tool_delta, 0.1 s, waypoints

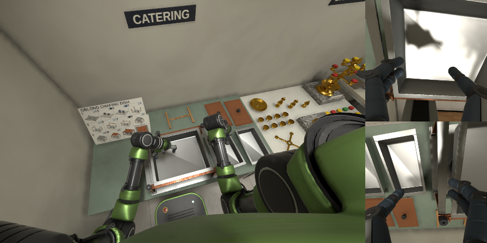R 214 785 364, 1 100 -1, -96 1 -26, 83, tips 0 -51 146, 12 49 147, -12 49 147. L -99 787 281, 2 100 1, 97 -3 26, 84, tips 0 52 145, 12 -50 147, -12 -50 147. Base. Camera 1026, 0 85 53, 100 0 0

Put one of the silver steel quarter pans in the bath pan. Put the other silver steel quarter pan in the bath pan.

R500500500500499499501t500500500m500500500 L500500500501500500500t500500500i500500500m500500499 B501395502
